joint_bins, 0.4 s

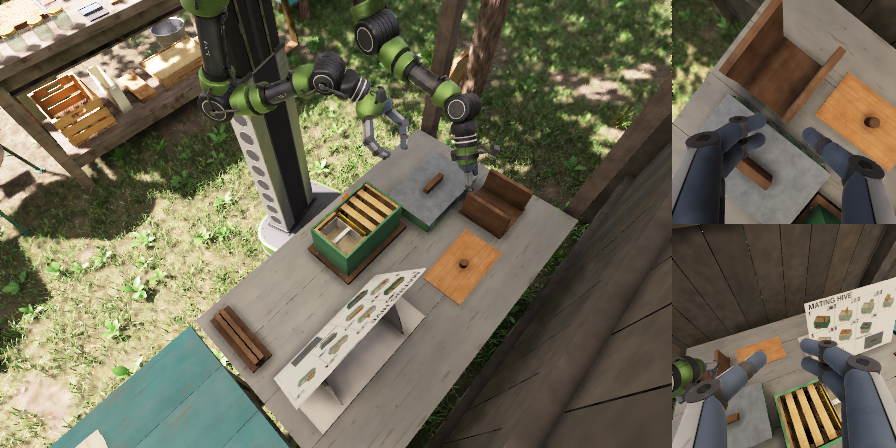R joints -15 -21 138 1 -53 113, 494 -193 405, 71 -41 -57, -50 -87 0, 36, tips 0 -27 146, 12 26 146, -12 26 147. L joints -20 26 59 25 -50 112, 674 6 169, 28 14 -95, 33 -94 -4, 39, tips 0 29 146, 12 -28 147, -12 -28 146. Torso joints 831. Base. Camera 742 -803 1090, -32 44 -84, 86 51 -6

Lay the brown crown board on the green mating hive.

131 128 128 132 128 125 73 128 128 128 128 128 128 128 128 128 127 129 125 127 129 129 80 128 128 128 128 128 128 128 128 128 128 134 94 134
